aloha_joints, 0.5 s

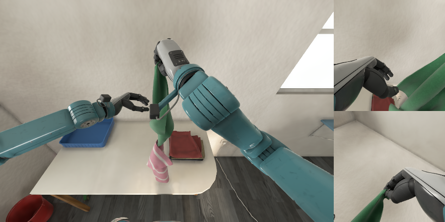R joints 55 10 -51 131 -10 -82 46, 457 21 866, 80 29 -53, 50 19 85, 0, tips 15 46 121, 21 55 126, 4 54 124. L joints 54 54 -66 113 42 -26 104, 501 89 676, 12 -90 -42, -99 -14 0, 31, tips 15 -24 124, 21 -70 125, 4 -70 125. Torso joints 747. Base. Head 0 42. Camera 93 0 1011, 74 0 -67, 0 -100 0
[0.948, 0.934, -1.146, 1.976, 0.728, -0.450, 1.808, 0.32, 0.015, -0.024, 0.124, 0.021, -0.070, 0.125, 0.004, -0.070, 0.125, 0.960, 0.182, -0.889, 2.291, -0.180, -1.432, 0.794, 0.00, 0.015, 0.046, 0.121, 0.021, 0.055, 0.126, 0.004, 0.054, 0.124, 0.747, 0.000, 0.000, 0.000, 0.000, 0.734]

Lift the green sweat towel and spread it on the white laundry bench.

[0.941, 0.918, -1.137, 1.978, 0.710, -0.464, 1.817, 0.32, 0.015, -0.024, 0.124, 0.021, -0.070, 0.125, 0.004, -0.070, 0.125, 0.960, 0.182, -0.889, 2.291, -0.179, -1.431, 0.794, 0.00, 0.020, 0.076, 0.104, 0.019, 0.030, 0.112, 0.005, 0.044, 0.118, 0.747, 0.000, 0.000, 0.000, 0.000, 0.735]
